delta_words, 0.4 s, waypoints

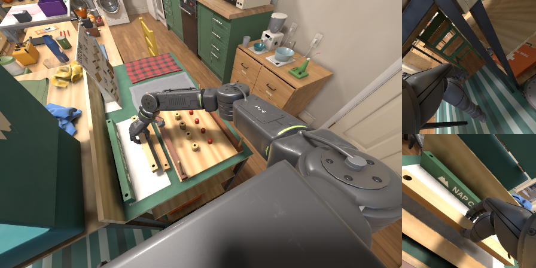R -260 546 339, -3 100 -2, -88 -4 -48, 20, tips 13 23 104, 20 55 105, 5 55 105, -8 35 48, -18 34 44. L -324 716 -142, 0 100 0, 47 0 -88, 81, tips 13 10 103, 18 -89 104, 3 -90 105, -11 -90 102, -24 -88 86. Base. Camera 1431, 0 83 56, 100 0 0

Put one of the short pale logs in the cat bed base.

R right 8 up 139 away 16 cw 3 close 15t504534483i497480492m499483492r500500500l500500500 L tipaway 0 B500500500
